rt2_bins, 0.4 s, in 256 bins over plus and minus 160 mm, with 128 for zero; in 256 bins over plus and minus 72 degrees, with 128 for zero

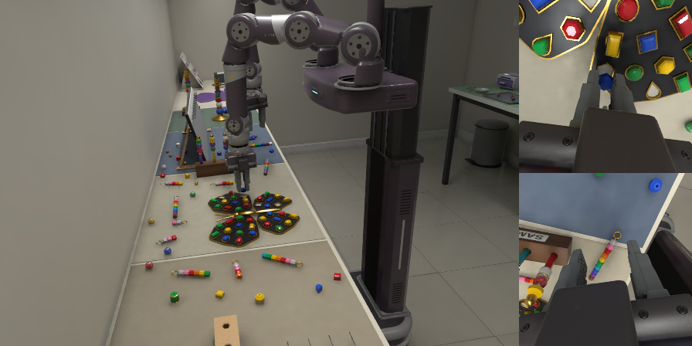R 303 -276 150, -1 0 -100, -90 -43 1, 50. L 397 51 40, 0 0 -100, 99 13 0, 16. Base. Camera 470 1239 599, -10 -91 -40, -99 14 -6

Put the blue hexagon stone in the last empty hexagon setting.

0 128 128 128 128 128 128 120 127 129 120 128 128 128 254 128 128 128
